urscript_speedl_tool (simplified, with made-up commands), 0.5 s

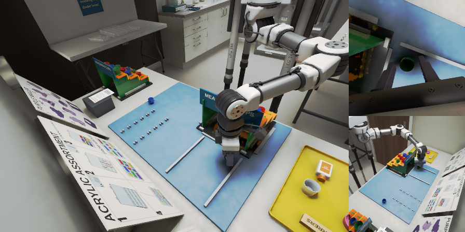R 145 512 360, 10 99 -2, -19 0 -98, 52. Base. Camera 554, -6 66 75, 100 9 0

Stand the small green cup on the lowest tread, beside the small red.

speedl(in_tool([0.000, 0.000, -0.004, 0.00, 0.00, 0.00]), a=5)
rq_move(199)
set_base([0.000, 0.000, 0.000])
